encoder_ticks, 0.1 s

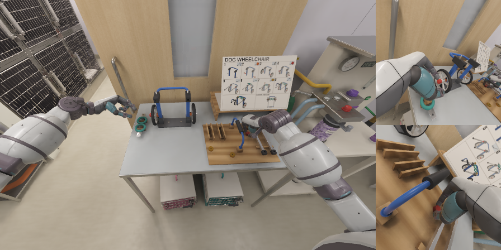R joints 19 44 -11 112 30 -70 2, 632 -384 910, 9 -24 -97, 95 31 1, 6, tips 21 39 153, 24 77 155, 9 54 89. L joints 43 54 -35 86 119 -49 -2, 705 275 1035, -16 -83 -54, -97 24 -8, 18, tips 21 -31 154, 23 -85 154, 9 -54 93. Torso joints 556. Head -3 47. Camera 125 -4 1536, 68 -4 -73, -5 -100 0
2260,2545,1921,3320,2395,1256,2066,6,21,39,153,24,77,155,9,54,89,2533,2667,1652,3030,3397,1487,2030,18,21,-31,154,23,-85,154,9,-54,93,556,2015,2582

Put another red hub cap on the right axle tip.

2263,2546,1921,3328,2397,1245,2070,0,23,53,149,26,62,150,9,54,86,2576,2705,1645,3096,3326,1442,1972,18,21,-31,154,22,-85,154,9,-54,93,556,2015,2582
